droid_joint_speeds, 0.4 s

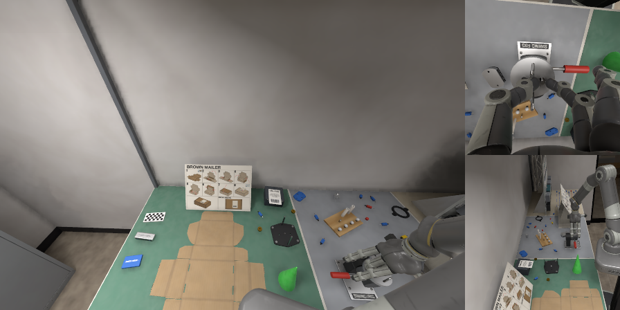R joints 54 22 10 122 -15 47 -159, 371 -296 195, -2 7 -100, -25 96 7, 10, tips 0 -17 176, 30 97 176, 0 16 178, -30 97 176. Torso joints 849. Base. Camera 23 181 911, 75 22 -62, 28 -96 0

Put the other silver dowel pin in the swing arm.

[0.01, -0.03, 0.00, -0.01, -0.01, 0.04, -0.02, 0.86, 0.000, -0.010, 0.000, 0.000, 0.043, -0.026, 0.000, 0.010, 0.000, 0.000, 0.043, -0.026, 0.000, 0.000, 0.000, 0.000]
